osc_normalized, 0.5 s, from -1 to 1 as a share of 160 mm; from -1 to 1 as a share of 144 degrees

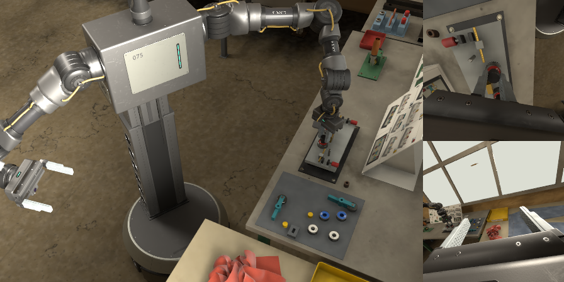R 453 -440 463, 70 71 -7, 71 -70 -5, 110. L 418 520 94, 0 0 -100, -99 -13 0, 25. Camera 1327 -417 1435, -61 30 -73, 49 87 -5

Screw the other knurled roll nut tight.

[0.000, 0.000, 0.000, 0.000, 0.000, 0.000, -1.00, 0.002, 0.004, -0.001, 0.000, 0.000, -0.040, 0.37]
